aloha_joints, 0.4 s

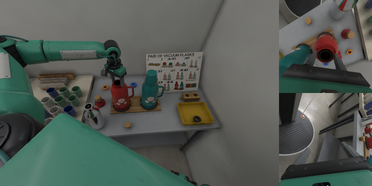R joints -33 8 -11 123 -133 81 -153, 218 -59 -6, -5 73 -68, 32 65 69, 110. L joints 91 69 -101 114 -94 82 -140, 504 375 239, -1 1 -100, 9 100 1, 57. Torso joints 728. Base. Head 27 50. Camera 121 37 735, 57 29 -77, 45 -89 0
[1.595, 1.205, -1.762, 1.988, -1.634, 1.423, -2.447, 0.52, -0.584, 0.137, -0.198, 2.140, -2.315, 1.420, -2.672, 1.00, 0.728, 0.000, 0.000, 0.000, 0.470, 0.872]

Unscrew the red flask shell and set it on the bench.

[1.576, 1.209, -1.743, 1.986, -1.634, 1.423, -1.605, 0.43, -0.584, 0.137, -0.198, 2.136, -2.315, 1.418, -2.675, 1.00, 0.729, 0.000, 0.000, 0.000, 0.469, 0.872]
